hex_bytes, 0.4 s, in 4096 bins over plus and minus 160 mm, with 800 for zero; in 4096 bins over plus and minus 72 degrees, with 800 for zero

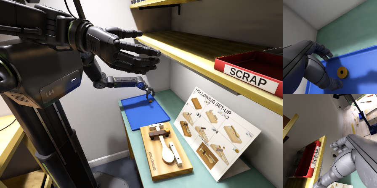R 4 58 310, 92 16 35, 29 30 -91, 81, tips 13 -10 103, 18 89 104, 3 90 105, -11 90 102, -24 88 86. L 24 642 1065, 0 100 0, -72 0 -69, 56, tips 12 -5 104, 20 -74 106, 5 -73 105, -8 -34 56, -18 -33 50. Base. Camera 703, -4 49 87, 100 8 0

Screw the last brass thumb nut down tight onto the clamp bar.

8007FE7FB8008008000008008008008008008008008008008008008008008008007FF8068368008008005008007EC80080080E800800814800800800800800800800800800800
